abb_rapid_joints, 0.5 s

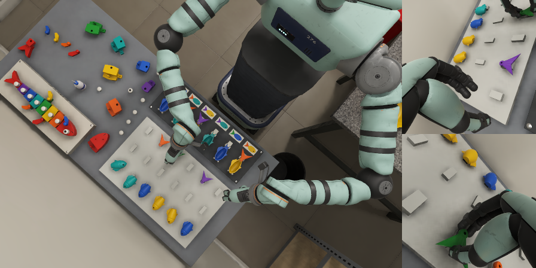R joints 76 31 -72 75 61 -75 90, 629 -53 826, 0 1 -100, 100 1 0, 22, tips 13 19 104, 20 54 106, 5 54 106. L joints 63 60 -48 100 84 -72 43, 577 189 920, 0 0 -100, -87 49 0, 33, tips 13 -16 105, 20 -62 106, 5 -62 105. Torso joints 220. Base. Camera 569 23 1838, -7 -6 -100, -67 74 0
T_ROB_R: MoveAbsJ [76.4,30.7,-71.6,74.7,61.3,-75.4,89.9], vmax, fine, tool0;
T_ROB_R: g_MoveTo 21.6;
T_ROB_R: Set_thumb [12.7,19.3,104.4];
T_ROB_R: Set_index [19.9,53.6,105.7];
T_ROB_R: Set_middle [5.1,53.6,105.5];
T_ROB_L: MoveAbsJ [62.8,59.6,-48.3,100.0,84.2,-72.1,42.7], vmax, fine, tool0;
T_ROB_L: g_MoveTo 32.9;
T_ROB_L: Set_thumb [12.8,-16.4,104.8];
T_ROB_L: Set_index [20.1,-62.1,105.5];
T_ROB_L: Set_middle [5.4,-61.8,105.3];
Set_torso [219.9];
Set_base [0.0,0.0,0.0];

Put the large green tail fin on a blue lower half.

T_ROB_R: MoveAbsJ [79.9,32.9,-71.2,81.8,66.5,-82.7,95.3], vmax, fine, tool0;
T_ROB_R: g_MoveTo 5.7;
T_ROB_R: Set_thumb [13.7,30.3,102.5];
T_ROB_R: Set_index [18.8,47.2,103.5];
T_ROB_R: Set_middle [5.1,46.6,103.5];
T_ROB_L: MoveAbsJ [62.8,59.6,-48.3,100.0,84.1,-72.1,42.7], vmax, fine, tool0;
T_ROB_L: Set_thumb [12.6,-16.1,104.8];
T_ROB_L: Set_index [20.1,-62.3,105.5];
T_ROB_L: Set_middle [5.3,-61.5,105.2];
Set_base [0.1,0.0,0.0];
